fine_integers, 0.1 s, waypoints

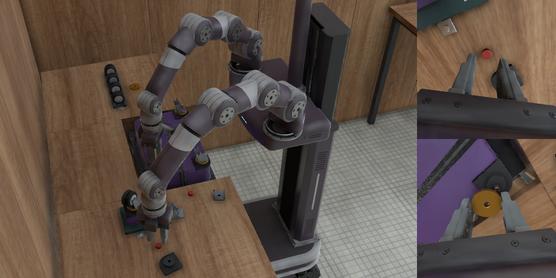R 472 73 86, 0 0 -100, 49 87 0, 45. L 534 391 51, 1 0 -100, -87 49 -1, 34. Base. Camera 643 1355 1273, -20 -72 -66, -96 28 -1
47220,7289,8598,7958,30348,1,4486,53412,39101,5137,-15800,27088,-108,3422,0,0,0

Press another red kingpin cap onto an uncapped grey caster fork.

47359,8813,8199,7989,30301,-17,3498,53430,39061,3140,-15798,27088,-117,3422,1,1,1
